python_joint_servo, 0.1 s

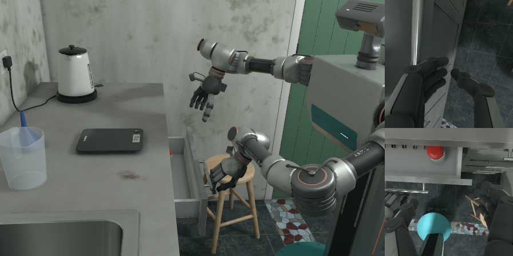R joints 78 55 -60 114 -105 101 -35, 523 -270 203, 33 -1 -95, -4 -100 0, 110, tips 0 -64 145, 23 63 147, 0 63 147, -23 62 147. L joints 71 17 -88 102 -134 74 -97, 516 -50 -4, 43 -25 -87, -89 4 -46, 5, tips 0 13 145, 23 -9 146, 0 -10 146, -23 -11 147. Torso joints 604. Base. Camera 920 965 736, -26 -87 -42, -96 26 4
right.servo_j([1.361, 0.954, -1.040, 1.984, -1.828, 1.765, -0.611])
right.gripper.move(0.110)
right.move_thumb(0.000, -0.064, 0.145)
right.move_index(0.023, 0.063, 0.147)
right.move_middle(0.000, 0.063, 0.147)
right.move_ring(-0.023, 0.062, 0.147)
left.servo_j([1.241, 0.294, -1.540, 1.784, -2.333, 1.287, -1.697])
left.gripper.move(0.005)
left.move_thumb(0.000, 0.013, 0.145)
left.move_index(0.023, -0.009, 0.146)
left.move_middle(0.000, -0.010, 0.146)
left.move_ring(-0.023, -0.011, 0.147)
torso.move(0.604)
base.move(0.000, 0.000, 0.000)

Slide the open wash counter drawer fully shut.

right.servo_j([1.361, 0.953, -1.041, 1.984, -1.830, 1.766, -0.611])
right.move_thumb(0.000, -0.065, 0.145)
right.move_middle(0.000, 0.063, 0.146)
right.move_ring(-0.023, 0.063, 0.146)
left.servo_j([1.260, 0.262, -1.521, 1.592, -2.269, 1.195, -1.833])
left.gripper.move(0.009)
left.move_index(0.023, -0.015, 0.148)
left.move_middle(0.000, -0.014, 0.148)
left.move_ring(-0.023, -0.012, 0.147)
